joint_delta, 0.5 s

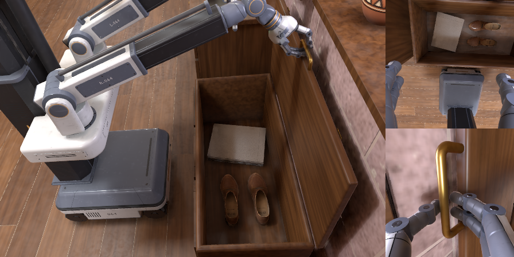R joints -11 106 263 -13 -61 -166, 873 -56 895, 72 -6 -69, -69 0 -72, 8, tips 0 -17 146, 12 8 147, -12 8 147. L joints -1 115 244 0 -115 91, 653 155 918, 0 0 -100, 0 -100 0, 126, tips 0 75 145, 12 -74 147, -12 -74 147. Torso joints 373. Camera 561 -920 1528, -8 65 -76, 99 0 -10

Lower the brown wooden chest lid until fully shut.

R500500500500500500492t500525488i500482490m500483490
